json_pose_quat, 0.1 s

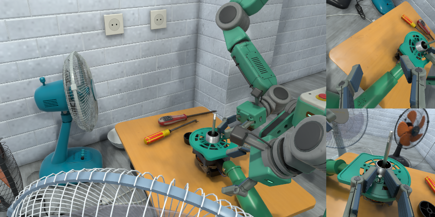R 475 -88 363, 98 10 -20, 9 -99 -5, 16. L 606 92 401, 14 -70 -70, -57 -63 52, 70. Base. Camera 936 429 788, -40 -79 -46, -89 46 0
{"right": {"position": [0.475, -0.088, 0.363], "rotation": [0.046, -0.774, -0.020, -0.632], "gripper": 0.016}, "left": {"position": [0.606, 0.092, 0.401], "rotation": [0.345, 0.886, -0.255, 0.176], "gripper": 0.070}, "base": [0.000, 0.000, 0.000]}

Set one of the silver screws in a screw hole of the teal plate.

{"right": {"position": [0.459, -0.089, 0.377], "rotation": [0.015, -0.793, -0.045, -0.607]}, "left": {"position": [0.606, 0.091, 0.401], "rotation": [0.344, 0.886, -0.255, 0.176]}}
